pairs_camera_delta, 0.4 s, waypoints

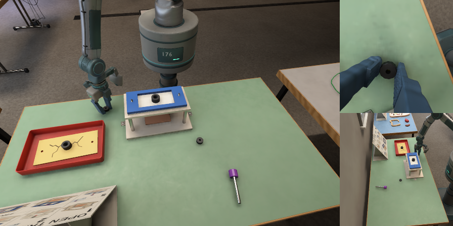R -308 -30 908, -1 64 77, 56 -63 53, 28. Base. Camera 695, 1 -64 -77

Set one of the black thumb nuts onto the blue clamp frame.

position x=+0 y=-7 z=-9 rotation rx=-0.1 ry=+0.1 rz=+0.0 grip=-28 | base forward=+0 left=+0 turn_left=+0.0
